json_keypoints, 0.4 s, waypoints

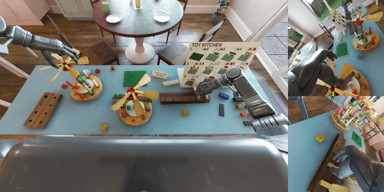R 399 -392 66, 0 1 -100, -4 100 1, 24, tips 15 28 124, 24 66 126, 6 66 125, -10 40 66, -22 39 59. L 431 380 333, 1 0 -100, -43 90 0, 74, tips 15 -2 125, 24 -92 126, 6 -92 126, -10 -40 66, -21 -39 60. Base. Head 0 62. Camera 56 0 704, 47 0 -88, 0 -100 0
{"right": {"points": [398.3, -392.4, 186.4, 399.6, -413.6, 66.3, 398.1, -370.0, 66.5], "thumb": [15.1, 27.5, 124.1], "index": [23.6, 66.0, 125.5], "middle": [6.2, 66.3, 125.3], "ring": [-9.8, 40.2, 66.0], "little": [-21.6, 39.0, 59.4]}, "left": {"points": [430.6, 379.9, 452.9, 411.3, 422.5, 332.8, 451.5, 337.4, 333.0], "thumb": [14.8, -2.5, 124.7], "index": [24.0, -91.7, 125.6], "middle": [6.0, -91.5, 125.5], "ring": [-9.7, -39.8, 66.2], "little": [-21.5, -38.7, 59.8]}, "base": [0.0, 0.0, 0.000], "head": [0.002, 1.083]}

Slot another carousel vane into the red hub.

{"right": {"points": [399.0, -391.7, 168.4, 399.3, -408.7, 48.5, 398.4, -374.9, 48.4], "thumb": [15.2, 32.5, 124.1], "index": [23.6, 60.2, 125.5], "middle": [6.2, 61.0, 125.3], "ring": [-9.8, 40.2, 66.8], "little": [-21.2, 38.8, 60.3]}, "left": {"points": [430.4, 380.3, 452.9, 411.0, 423.1, 332.7, 451.4, 337.5, 333.0], "thumb": [14.8, -1.8, 124.9], "index": [23.9, -91.8, 125.6], "middle": [6.0, -92.0, 125.5], "little": [-21.3, -38.6, 59.8]}, "base": [-0.1, 0.0, 0.000], "head": [0.003, 1.076]}
